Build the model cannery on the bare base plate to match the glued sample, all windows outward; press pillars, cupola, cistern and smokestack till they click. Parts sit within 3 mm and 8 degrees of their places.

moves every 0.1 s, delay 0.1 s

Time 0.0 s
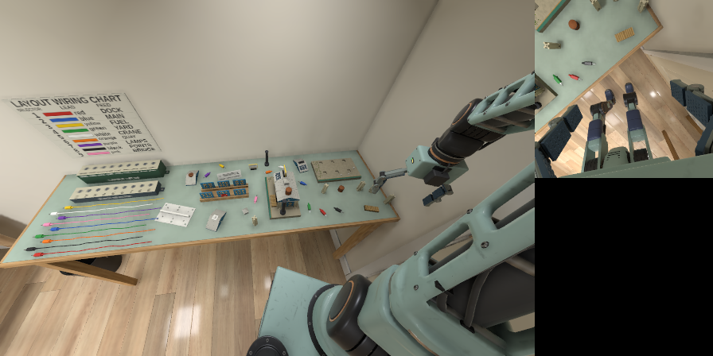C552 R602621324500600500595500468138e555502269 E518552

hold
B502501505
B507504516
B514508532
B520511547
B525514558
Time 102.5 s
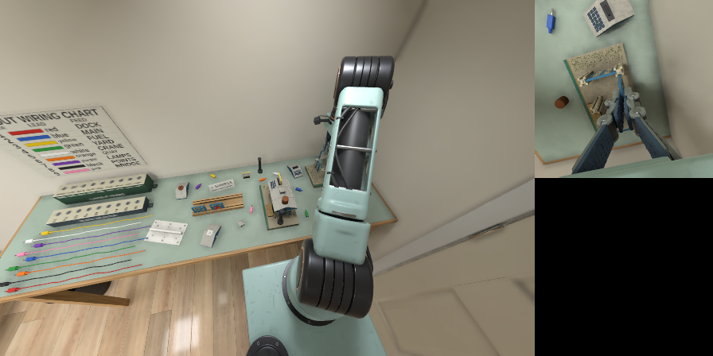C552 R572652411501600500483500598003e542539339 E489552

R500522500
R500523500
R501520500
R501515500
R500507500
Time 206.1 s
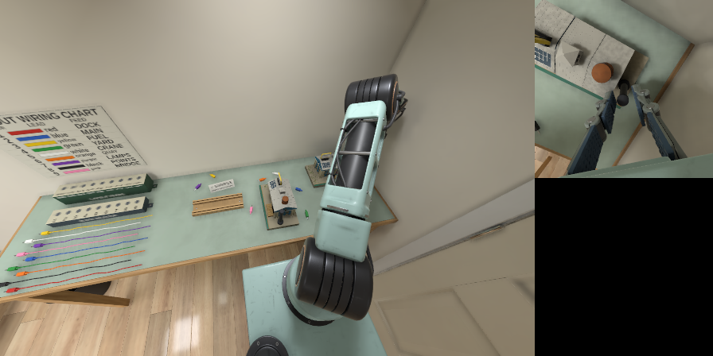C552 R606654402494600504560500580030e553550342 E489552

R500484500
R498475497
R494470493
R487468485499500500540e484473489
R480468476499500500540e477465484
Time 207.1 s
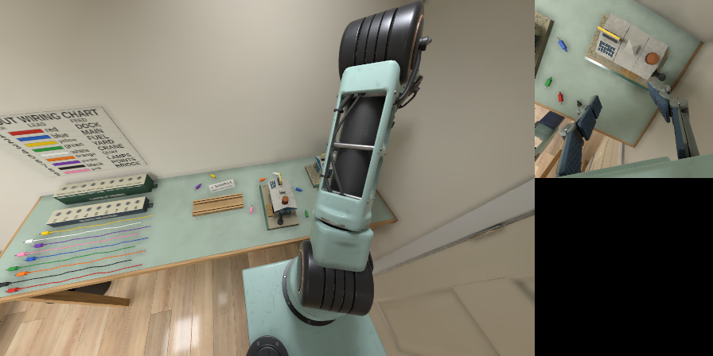C552 R590627383494600505560499580088e537522326 E489552

R483491479
R490497488498500501500
R496499496
R499500499
hold
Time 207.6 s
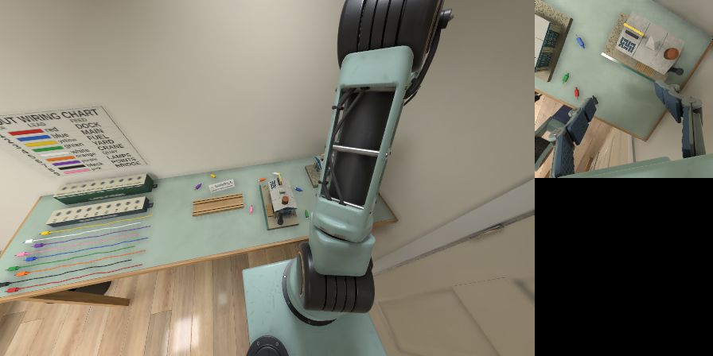C552 R583623376494600505560500580100e532514316 E489552

hold
hold
hold
hold
hold
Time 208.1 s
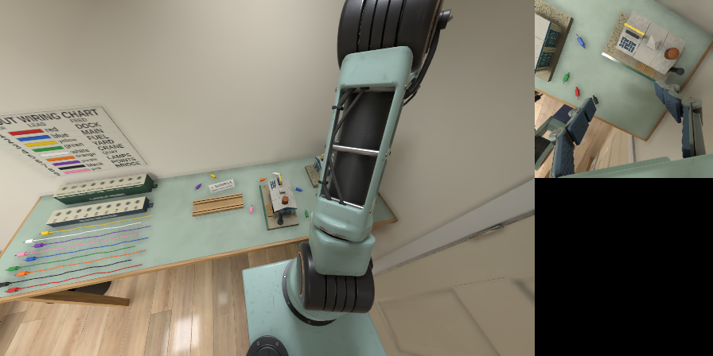C552 R583623376494600504560501580100e532514317 E489552

hold
hold
hold
hold
hold
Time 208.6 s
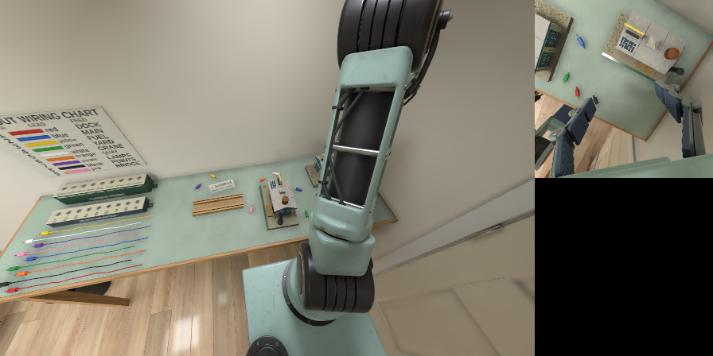C552 R583623376493600504560501580100e532514317 E489552

done
